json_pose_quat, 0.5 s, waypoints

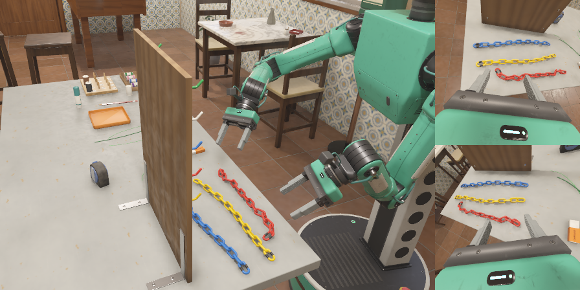R 632 7 107, 50 58 -64, 67 -73 -15, 75. L 543 320 107, 76 -11 -64, -2 -99 14, 77. Base. Camera 900 1014 713, -19 -84 -51, -98 20 4
{"right": {"position": [0.632, 0.007, 0.107], "rotation": [0.214, -0.855, -0.297, -0.366], "gripper": 0.075}, "left": {"position": [0.543, 0.320, 0.107], "rotation": [0.068, 0.907, 0.018, 0.416], "gripper": 0.077}, "base": [0.000, 0.000, 0.000]}

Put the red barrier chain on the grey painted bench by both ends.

{"right": {"position": [0.616, 0.003, 0.147], "rotation": [0.215, -0.856, -0.298, -0.364], "gripper": 0.077}, "left": {"position": [0.527, 0.316, 0.146], "rotation": [0.069, 0.907, 0.018, 0.415]}}
